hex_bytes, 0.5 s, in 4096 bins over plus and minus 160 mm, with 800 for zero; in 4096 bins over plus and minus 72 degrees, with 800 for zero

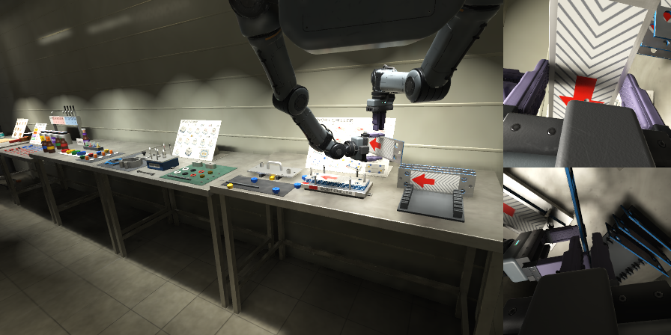R 532 242 1207, 0 100 0, 98 0 22, 14. L 522 316 1167, 98 5 22, -4 100 -1, 89. Base. Camera 505, -2 30 95, 100 8 0

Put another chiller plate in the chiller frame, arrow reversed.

52B9EB9CE7FF802644D926E197A3B54E081880F236800800800
